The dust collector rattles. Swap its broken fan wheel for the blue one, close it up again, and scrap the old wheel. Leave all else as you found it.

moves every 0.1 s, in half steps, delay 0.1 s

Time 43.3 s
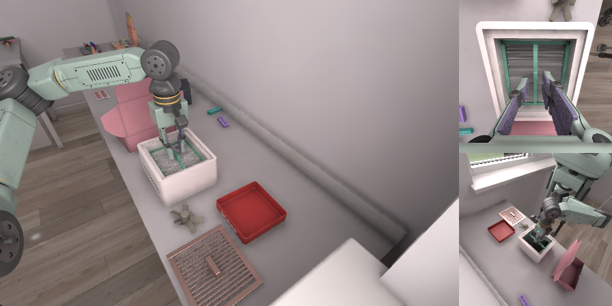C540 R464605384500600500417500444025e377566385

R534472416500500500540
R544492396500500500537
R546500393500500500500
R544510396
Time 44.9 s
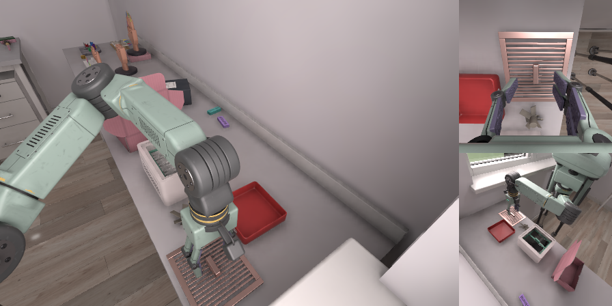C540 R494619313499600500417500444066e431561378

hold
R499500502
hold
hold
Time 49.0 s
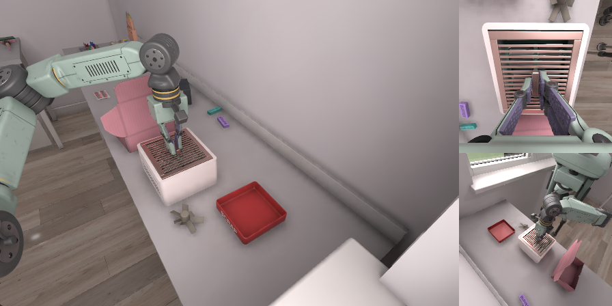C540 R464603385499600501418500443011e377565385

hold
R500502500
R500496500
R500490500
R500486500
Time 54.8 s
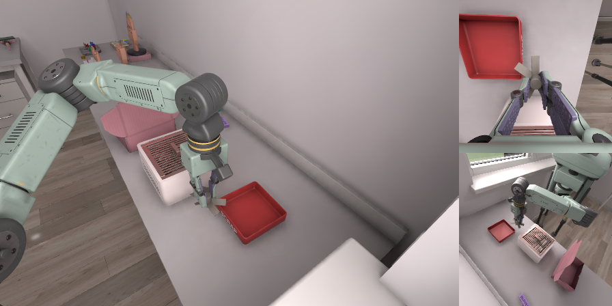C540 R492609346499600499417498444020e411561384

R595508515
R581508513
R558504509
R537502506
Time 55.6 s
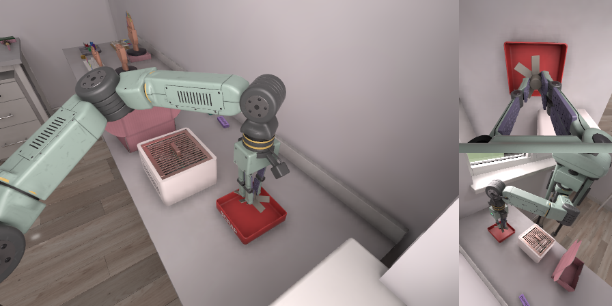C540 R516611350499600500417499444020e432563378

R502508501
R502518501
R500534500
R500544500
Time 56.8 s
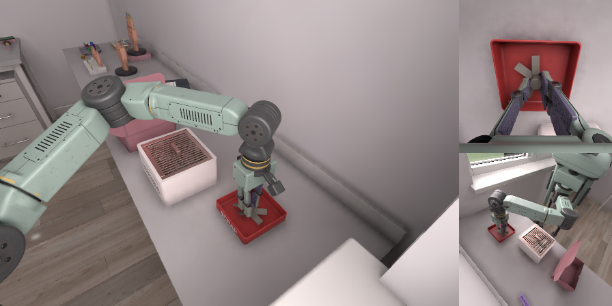C540 R516624350500600500417500443021e432569381

hold
hold
hold
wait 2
R500488500
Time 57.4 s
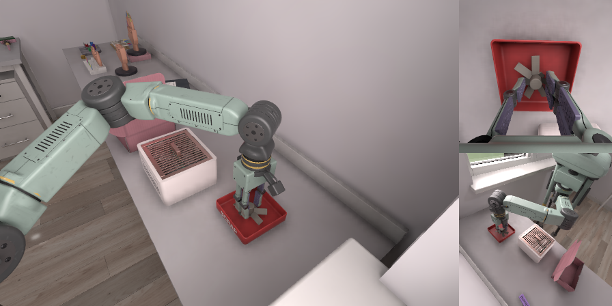C540 R516624350500600500417500444038e432569381

R500474500
R500448500
R500426500500500500540
R500406500500500500540
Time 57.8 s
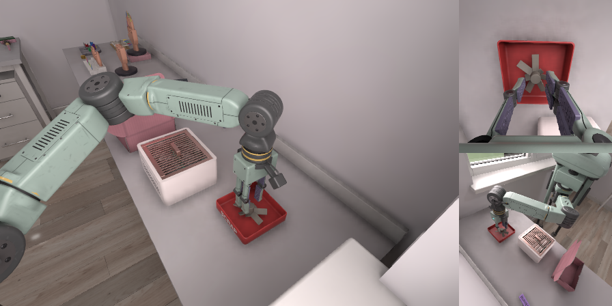C540 R516616350500600500417500444038e432567380

R500398500500500500540
R500404500500500500540
R500412500
R500436500
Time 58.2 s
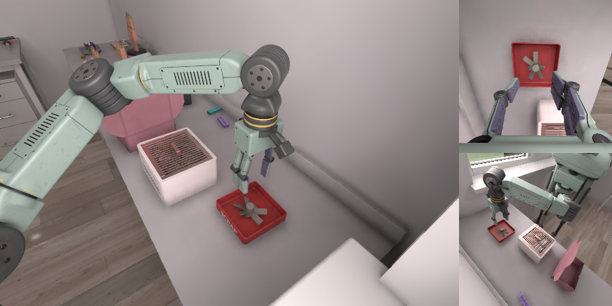C540 R516596350500600500417500443064e432558376

R500462500
R500484500
hold
hold
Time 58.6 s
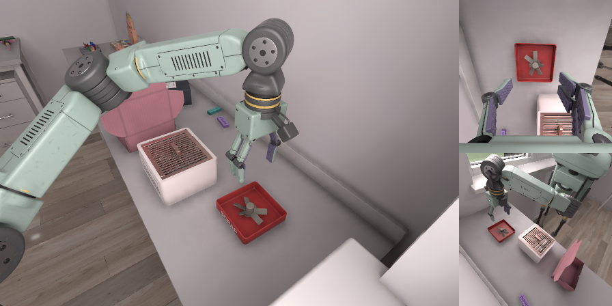C540 R516588350500600500417500444084e433554373

hold
hold
hold
hold
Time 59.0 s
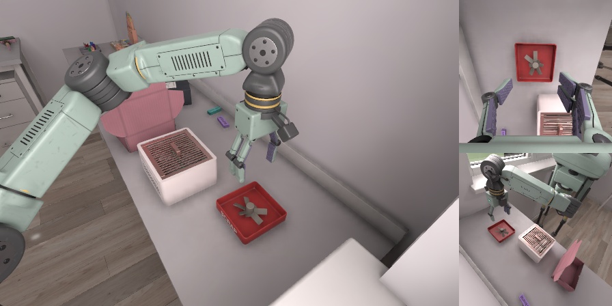C540 R516588350500600500417500444084e433553373

hold
hold
hold
hold
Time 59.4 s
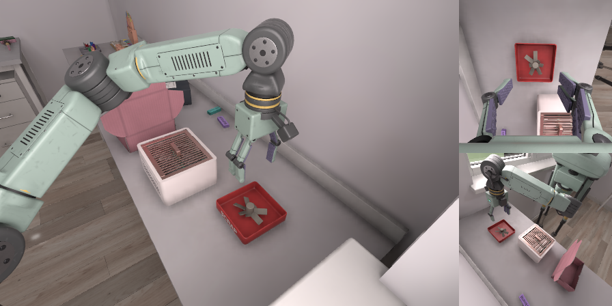C540 R516589350500600500417500444084e433554373

done
